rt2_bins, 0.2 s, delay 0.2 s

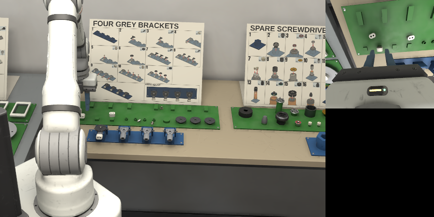R 411 385 52, 1 0 -100, 68 -73 0, 30. Base. Camera -545 -913 1024, 62 59 -52, 70 -71 2

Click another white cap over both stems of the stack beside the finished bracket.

0 128 128 118 128 128 129 186 128 128 128
